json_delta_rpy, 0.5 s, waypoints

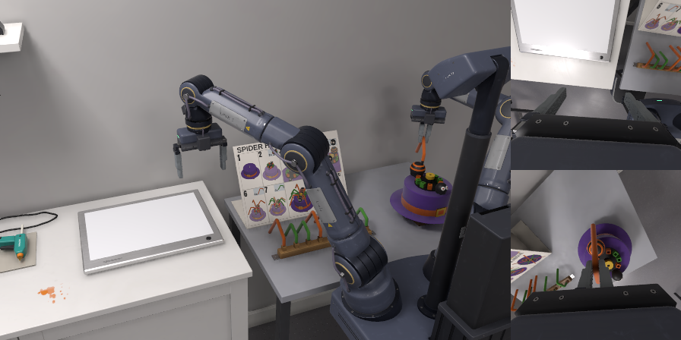R 491 -339 286, -1 1 -100, -52 -85 0, 11. L 380 520 403, 0 0 -100, 0 -100 0, 110. Base. Camera -728 816 1048, 80 -33 -50, -38 -93 0

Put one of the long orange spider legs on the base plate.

{"right": {"position": {"x": 6.2, "y": -57.2, "z": -38.3}, "rotation": {"roll": -0.6, "pitch": -0.3, "yaw": -5.4}, "grip": 0.00}, "left": {"position": {"x": 0.2, "y": -0.6, "z": 0.1}, "rotation": {"roll": 0.0, "pitch": 0.1, "yaw": 0.0}}}
